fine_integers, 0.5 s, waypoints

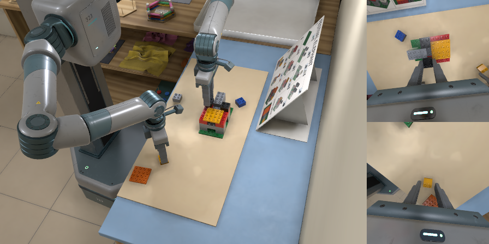R 514 -298 50, 0 0 -100, 67 -75 0, 46. L 582 -35 103, 0 0 -100, 11 -99 0, 30. Camera 1011 -942 1142, -34 56 -76, 90 43 -8
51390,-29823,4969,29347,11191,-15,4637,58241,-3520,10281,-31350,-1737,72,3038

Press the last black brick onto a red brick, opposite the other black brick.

51378,-29818,4975,29348,11191,-19,4637,58494,-3672,9671,-31353,-1740,63,4
